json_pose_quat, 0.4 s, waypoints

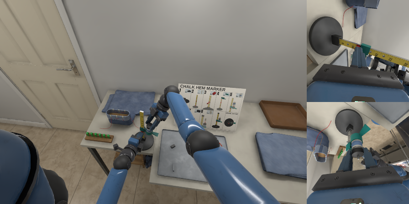R 548 182 997, -40 37 -84, -66 -75 -3, 36. L 511 229 929, 93 -2 -35, 35 -3 93, 0. Base. Camera 107 24 1671, 66 21 -72, 30 -95 0
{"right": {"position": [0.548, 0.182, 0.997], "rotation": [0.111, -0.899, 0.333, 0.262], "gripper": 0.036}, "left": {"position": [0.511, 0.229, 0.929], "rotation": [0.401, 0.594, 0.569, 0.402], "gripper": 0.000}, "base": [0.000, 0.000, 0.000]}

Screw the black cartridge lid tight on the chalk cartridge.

{"right": {"position": [0.547, 0.181, 0.996], "rotation": [0.136, -0.857, 0.428, 0.252], "gripper": 0.027}, "left": {"position": [0.510, 0.229, 0.929], "rotation": [0.407, 0.594, 0.566, 0.402]}}
